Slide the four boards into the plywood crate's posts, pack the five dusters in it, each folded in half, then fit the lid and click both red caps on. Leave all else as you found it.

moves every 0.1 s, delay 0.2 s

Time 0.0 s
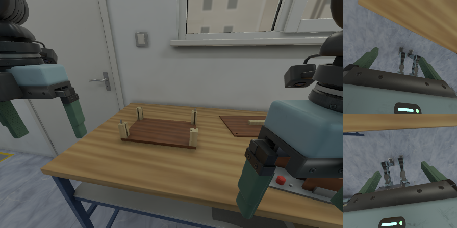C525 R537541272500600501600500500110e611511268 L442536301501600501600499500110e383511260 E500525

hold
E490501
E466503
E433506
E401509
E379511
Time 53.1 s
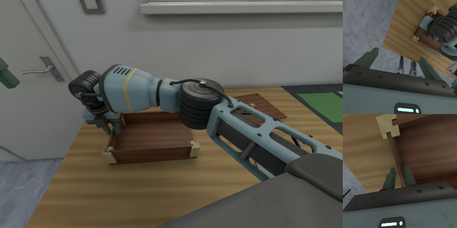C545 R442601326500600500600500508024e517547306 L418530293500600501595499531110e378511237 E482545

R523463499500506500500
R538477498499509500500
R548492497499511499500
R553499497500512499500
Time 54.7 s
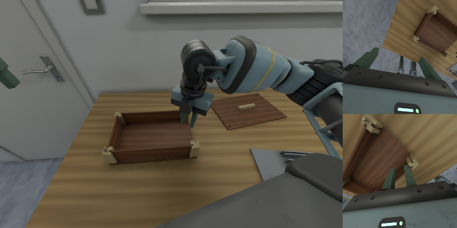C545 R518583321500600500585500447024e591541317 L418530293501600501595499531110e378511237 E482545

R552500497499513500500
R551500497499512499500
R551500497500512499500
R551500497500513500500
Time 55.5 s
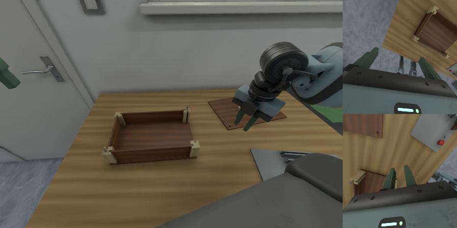C545 R563583318499600500558500419024e631542288 L418530293501600501595499531110e378511237 E482545

R547502481500514500500
R547503480499514500500
R547502480499515500500e515504445
R547502480500515499500e510503445
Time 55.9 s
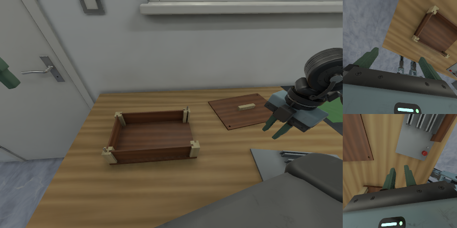C545 R585584310499600500539500408024e643542265 L418530294501600501595499531110e378511237 E482545

R547502479500514499500e506502445
R547503478500514500500e501502447
R544503477500515500500e498502449
R538507470500515499500e494502448
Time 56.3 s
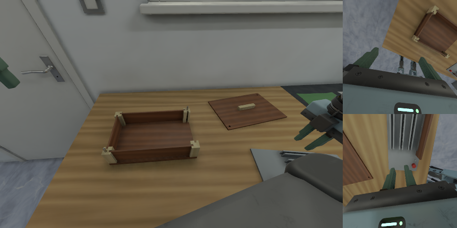C545 R606584301500600500518500402024e648542240 L418530293501600501595499531110e378511237 E482545

R531510464500513499500e490503446
R521515464500510500500e487503452
R513519470500508500500e487504461
R506519483e492503478
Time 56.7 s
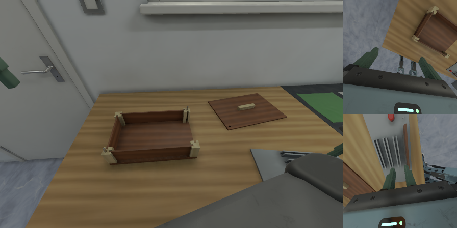C545 R622588287500600500497500400024e645544217 L418530293501600501595499531110e378511237 E482545

R502517495e497502493
R500511500499501500500
hold
R500500501500500500500
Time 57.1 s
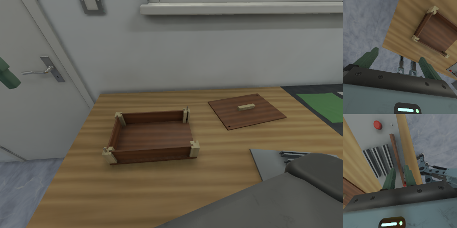C545 R624596281500600500492500400024e642545206 L418530294501600501595499531110e378511237 E482545

hold
R500501500
R501510501
R501519503501500500500
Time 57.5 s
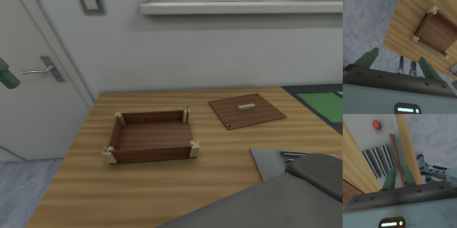C545 R624597281500600500491500400024e642545206 L418530294500600501595499531110e378511237 E482545

R501524502e500503500
R501524501e500505501
R500520500e500504502
R500515500e500503501
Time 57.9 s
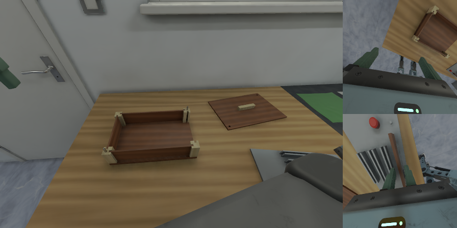C545 R624605282500600500491500400024e642546206 L418530293500600501595499531110e378511237 E482545

R500508500
hold
hold
hold
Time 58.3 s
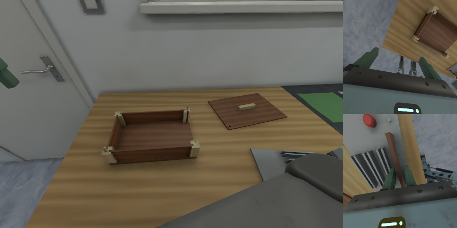C545 R625610282500600500491500400024e642547206 L418529293500600501595499531110e378511237 E482545

R500500500500500500476
hold
hold
hold
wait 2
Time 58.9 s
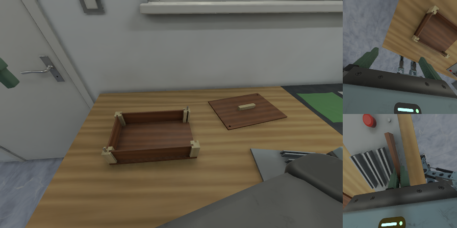C545 R625610282500600500491500400005e642547206 L418529293500600501595499531110e378511237 E482545

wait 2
R500489500
R500476500
R500465500e500497498
R499459501500499499500e501498502
R494456506500496500500e504495513
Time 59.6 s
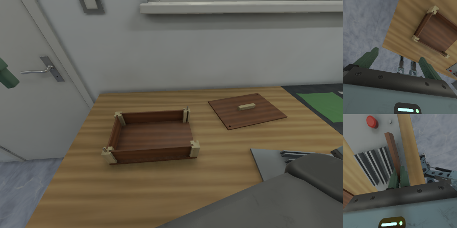C545 R625605282500600500491500400005e642545206 L418529293500600501595499531110e378511237 E482545

R487459512499492500500
R480471520499488500500e510484533
R475486525500485500500e510485538
R472493528500482500500
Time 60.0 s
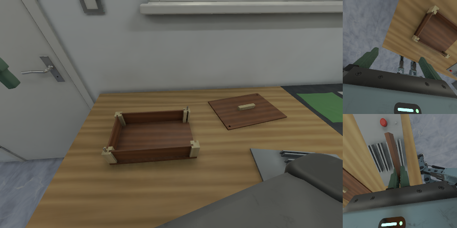C545 R622587284500600501497501400005e644544211 L418530293500600501595499531110e378511237 E482545

R471494528500482500500
R471494528500483500500
R472494528500483500500
R472494528500482500500
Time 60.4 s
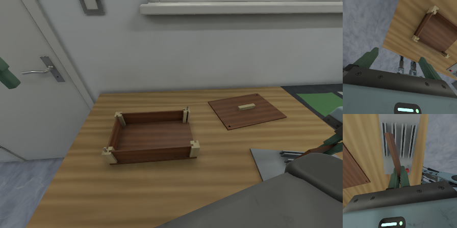C545 R610582296501600500523500403005e647539230 L418530294500600501595499531110e378511237 E482545

R471493527500482501500
R470494526500483501500
R469495524500483500500
R465497519500482500500
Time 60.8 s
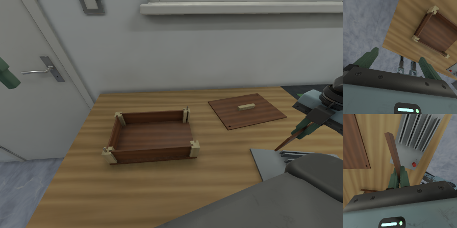C545 R597579308500600500548500412005e647540251 L418530294500600501595499531110e378511237 E482545

R462498514500483500500
R460499512501483500500
R459500510501483500500
R458500510500482500500e476499540
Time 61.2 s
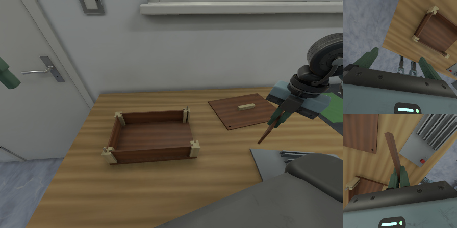C545 R581578317500600499569499428005e641541271 L418530294500600501595499531110e378511237 E482545

R458499510500482500500
R458499510500483500500
R459500510500483501500
R459500511500482501500
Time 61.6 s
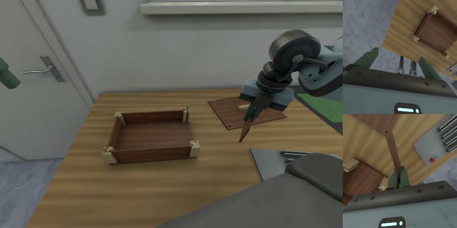C545 R563577321501600500586499449005e630542289 L418530293500600501595499531110e378511237 E482545

R458500510500482500500
R458500510500483500500
R457500510500483501500e462498525
R458501509500483501500e464494521
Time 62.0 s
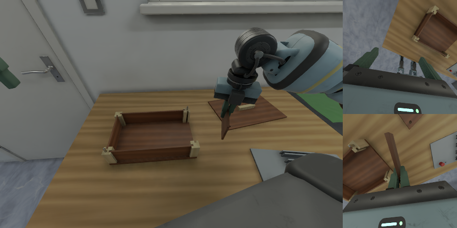C545 R545577326501600500596499474005e615543304 L418530293500600501595499531110e378511237 E482545

R460503509500483500500e466495518
R469514508500487500500e475502512
R479524506501491501500
R491524503
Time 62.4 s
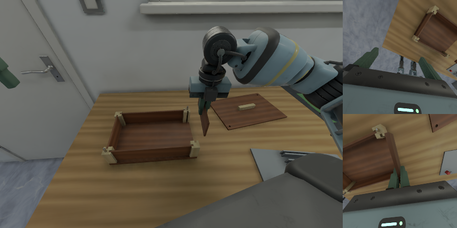C545 R526578330501600499600499500005e599541313 L418530293500600501595499531110e378511237 E482545

R498519500500499500500
R500510499
hold
R500500500
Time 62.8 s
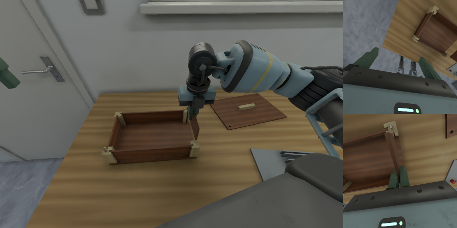C545 R521588332501600500600500508005e595545315 L418530293500600501595499531110e378511237 E482545

hold
hold
R500501501
R500502502
R500504502500500501500
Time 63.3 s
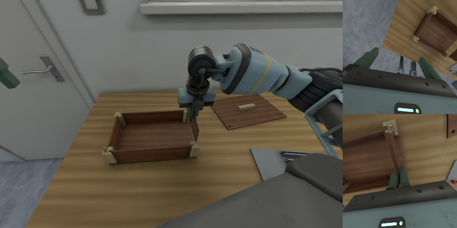C545 R521589332501600500600499508005e595546315 L418530293500600501595499531110e378511237 E482545

R501505502
R501505502
R500505501
R500506500
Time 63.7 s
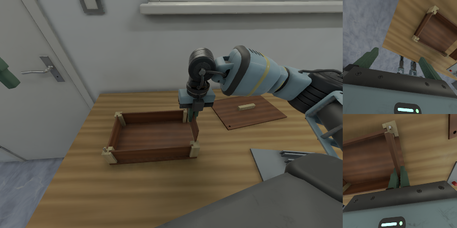C545 R521590333500600500600500508005e595546315 L418530293500600501595499531110e378511237 E482545

R500506499
R500506500
R500505500
R500505500
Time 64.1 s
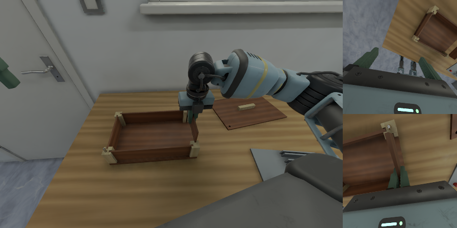C545 R521593332500600500600500508005e596548315 L418530293500600501595499531110e378511237 E482545

R500505500
R500506500
R500506500
R500505500
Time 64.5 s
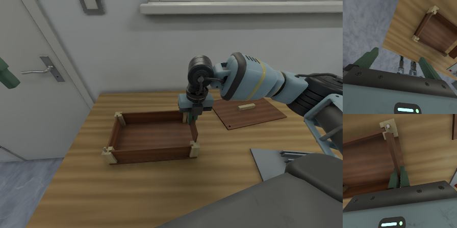C545 R521595333500600500600500508005e596549315 L418530293500600501595499531110e378511237 E482545

R500505500
R500505500
R500505500
R500506500
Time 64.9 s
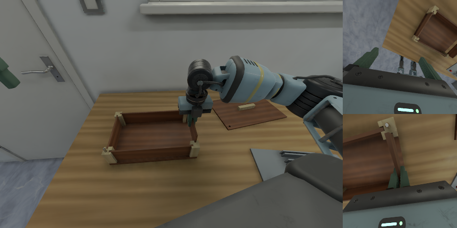C545 R521598333500600500600500508005e596550315 L418530293500600501595499531110e378511237 E482545

R500506500
R500506500
R500505500
R500505500
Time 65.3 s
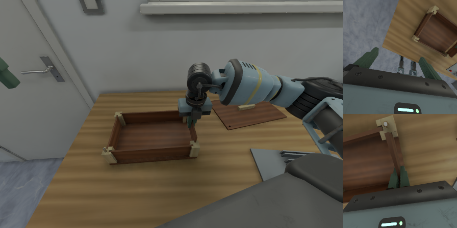C545 R521600333500600500600500508005e596551314 L418530293500600501595499531110e378511237 E482545

R499505500
R500506500
R500506500
R500506500
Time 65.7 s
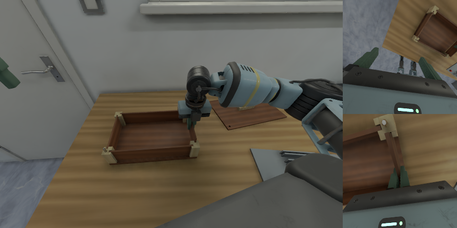C545 R521603333500600500600500508005e596552314 L418530293500600501595499531110e378511237 E482545

R500505500
R500505499
R500505500
R500506500
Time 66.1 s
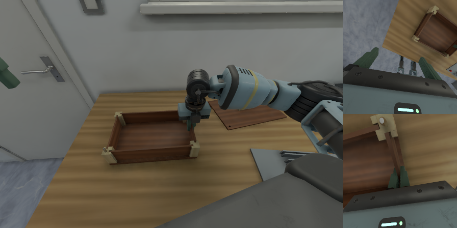C545 R521605333500600500600500508005e596553314 L418530293500600501595499531110e378511237 E482545

R499506500
R499505500
R500504500
R500504500
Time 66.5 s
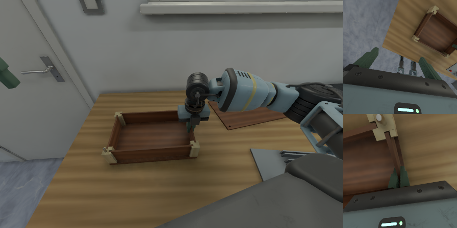C545 R521608333500600500600500508005e596555314 L418530293500600501595499531110e378511237 E482545

R500500500
hold
hold
hold
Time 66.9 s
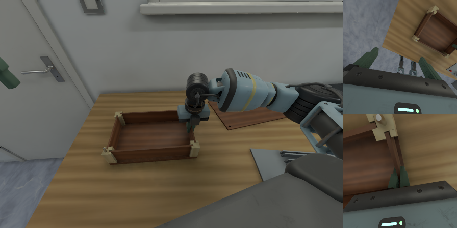C545 R521608333500600500600500508005e596555314 L418530293500600501595499531110e378511237 E482545

hold
hold
R500500500500500500519
hold
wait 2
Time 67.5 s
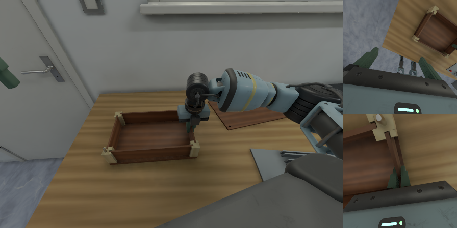C545 R521608333500600500600500508015e596555314 L418530293500600501595499531110e378511237 E482545

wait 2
R500489500 L500502501500496500500
R500477500 L500503501500492500494e500496496
R500465500 L499505501500488500500e500492493
R500459500500501500500 L499506502500485500491e500491492
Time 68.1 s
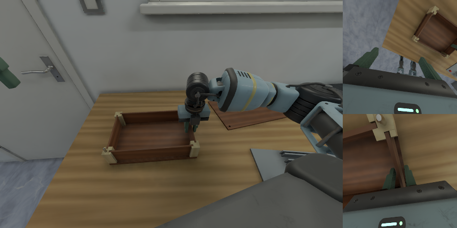C545 R521606333500600500600500508024e596554314 L418530294500600501594499533110e378511237 E482545

R499463501500507500500 L499507503500483500500e500494495
R499472501500513500503 L498508503500482500495e500497497
R499481502500516499500 L498508503500482500500e499500498
R499486502500518499500 L499507503500482500496
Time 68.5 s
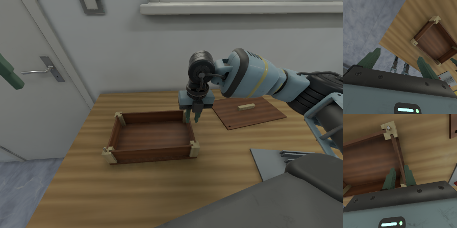C545 R521590333499600500600501503024e595547315 L418533295500600501585499553100e378508235 E482545

R499487502500518500500 L499507503500483500500
R500488502500518500504 L499508503500482500496
R500488502500517500500 L499508502500482500500
R499487502500517500500 L499508502500482500496
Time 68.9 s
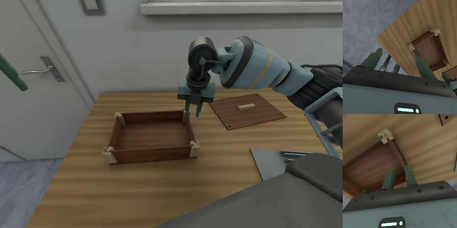C545 R520583334500600500597500477027e594544316 L418536296500600501568499573091e378508234 E482545

R499487502500518500500e499487500 L499507503500483500500
R499488502500518500504e500481499 L498507503500483500495
R499488502500517500500 L498507503500482501500
R500489502500517500500 L499508503500482501496
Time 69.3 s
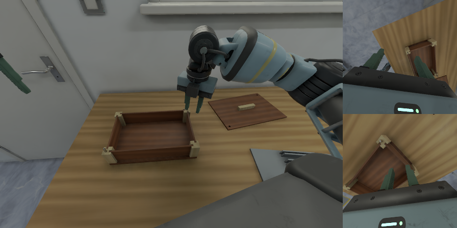C545 R520577334500600500588500452031e593540316 L417540297500600501545499589083e377509234 E482545

R501490502500518500500 L500508503500482500500
R503491503500518500500 L499508502500482500496e500498497
R504492503500517500500 L498508502500482500500
R505492503500517500500 L499507503501482500496
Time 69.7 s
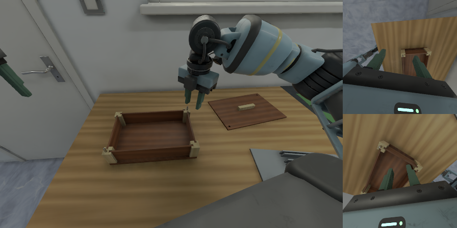C545 R520573335500600500572500430035e593536316 L417543298500600500519500598074e377509235 E482545

R504492503500518500500 L499507503501482500500
R504493502500518500503e504489497 L499508503500482500495
R504493502500517500500e504489497 L499508503500483500500
R505492503500517500500e502492498 L499507502500483500496
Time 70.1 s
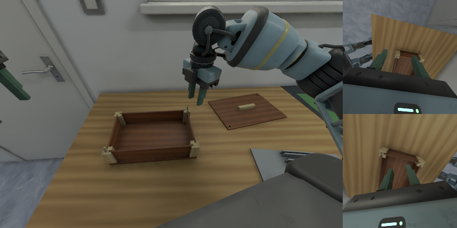C545 R522569337500600500550500414035e594534315 L416546299500600501491499600066e377509234 E482545

R505493503500518500500 L499508502500482500500
R504493503500518500500 L499507503500482500496
R504492503500517500500 L499507503500482500500
R504492503500517499500 L499508503500483500496
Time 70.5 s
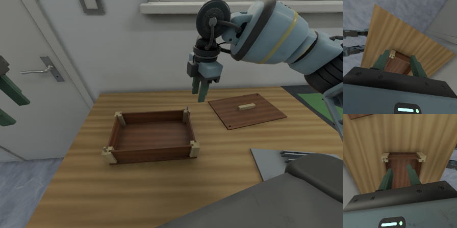C545 R524565337500600500525500403038e595530314 L416549300500600500465500594057e377509234 E482545

R504493503500517499500e502490497 L499508503500483500500e501498500
R504493502500517500500e504485495 L499508503500482500495e501497500
R505492502500518500500e505488495 L499507502500482500500
R504493503500518500500 L499508502500483500497
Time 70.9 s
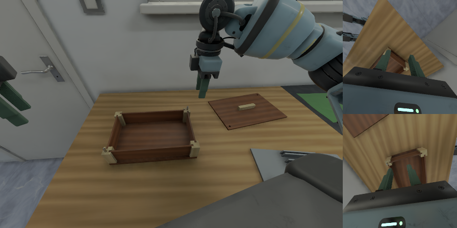C545 R526562339500600500499500400038e596527313 L415553302500600500441500581049e378509235 E482545

R504494503500516500500 L498507503500484500500
R503493503500513500503 L499505503500486500500
R503496502500510500500 L500504502500490500500
R502497501500507500500 L500503501500493501500
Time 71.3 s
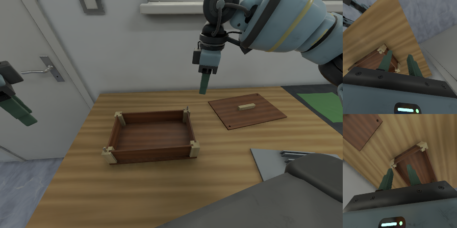C545 R528559340500600500473500404038e597523312 L414556303500600500422500562041e378509235 E482545

hold
L500500500500499500500
hold
hold
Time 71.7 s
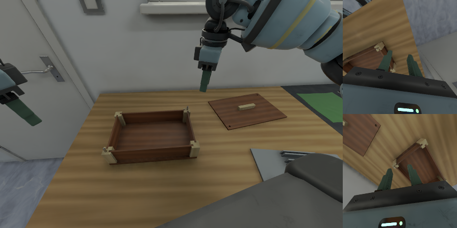C545 R528557341500600500463500407041e597523311 L414557303500600500415500553041e378509236 E482545

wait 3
B500499500
B499497499
B498495499
L501500500 B498493499
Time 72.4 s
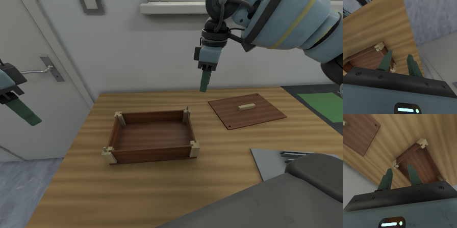C545 R528557341500600500463500407041e597523311 L414557303500600500415500553041e378509236 E482545

B498492499
B498491499
B497489499
B496488498
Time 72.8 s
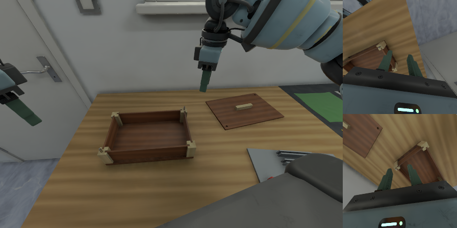C545 R528557341500600500463500407041e597523311 L414557303500600500415500553041e377509235 E482545

B496487498
B495485498
B495483498
B495482497
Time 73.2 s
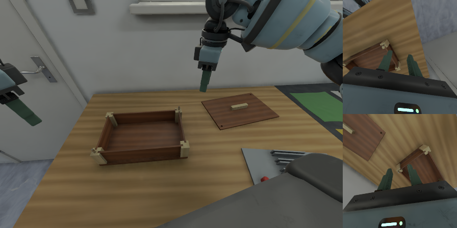C545 R528557341500600500463500407041e596523312 L414557303500600500415500553041e377509236 E482545

B495480497
B494479497
B493478497
B493477497
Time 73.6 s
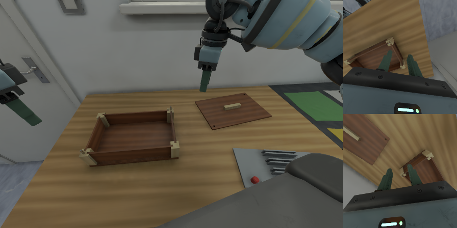C545 R528557341500600500463500407041e596523311 L414557303500600500415500553041e377509235 E482545

B493475497
B492474496
B492472496
B492471496
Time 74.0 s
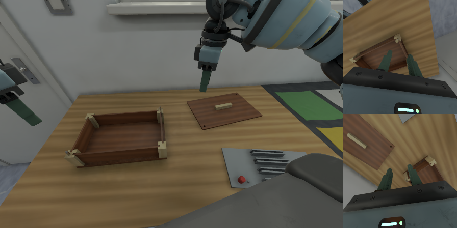C545 R528557341500600500463500407041e596523312 L414557303500600500415500553041e376509235 E482545

B491471496
B491470495
B491469495
B490467496
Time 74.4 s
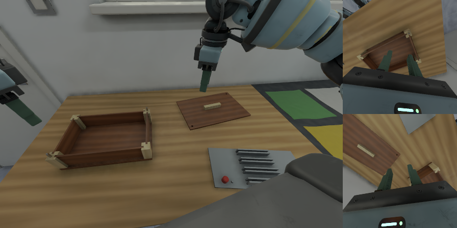C545 R528558340500600500463500407041e595523311 L414557303500600500415500553041e376509235 E482545

B490466496
B490466495
B490465495
B489464495
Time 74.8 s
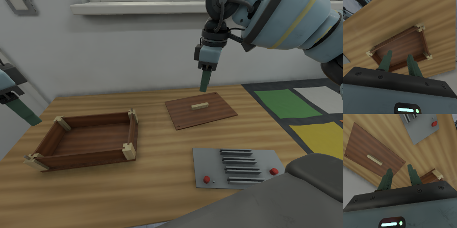C545 R528557341500600500463500407041e595523312 L414557303500600500415500553041e376509235 E482545

B489464495
B489463494
B489462494
B489461495
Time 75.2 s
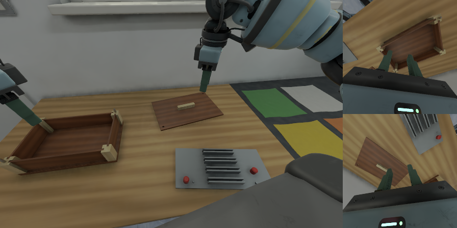C545 R528557341500600500463500407041e595523312 L414557303500600500415500553041e375509235 E482545

B489461495
B488461495
B488461494
B488460494
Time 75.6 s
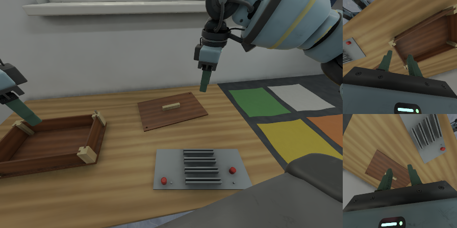C545 R528557340500600500463500407041e595523312 L414557303500600500415500553041e375509235 E482545

B488460494
B488460494
B488459494
B488459495
